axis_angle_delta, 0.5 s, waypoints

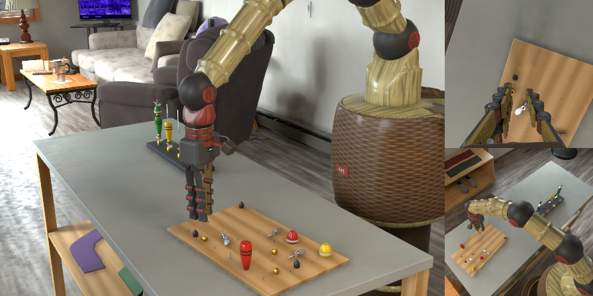R 726 203 83, -1 -1 -100, -84 -55 1, 24. Base. Camera 1148 1339 628, -37 -88 -31, -92 39 -3

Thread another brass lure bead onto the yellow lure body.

position: 0.5 2.2 -1.7; rotation: 0.75 -0.22 0.62 0.9
base: 0.0 0.0 0.0
